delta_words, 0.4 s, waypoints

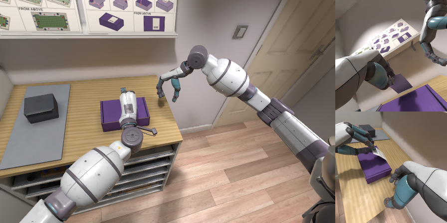R 86 608 648, 3 95 -32, -82 21 54, 58, tips 21 19 153, 29 97 155, 6 97 154. L -110 585 590, -25 51 82, 17 86 -48, 0, tips 21 -48 153, 29 -64 154, 6 -65 155. Base. Camera 1630, 11 74 66, 99 -14 0

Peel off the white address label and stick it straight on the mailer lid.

R left 1 up 1 open 1t500500500i500500500m500499500 L right 8 down 37 near 17 tipaway 0t499495498i500503499m500501499 B500500500
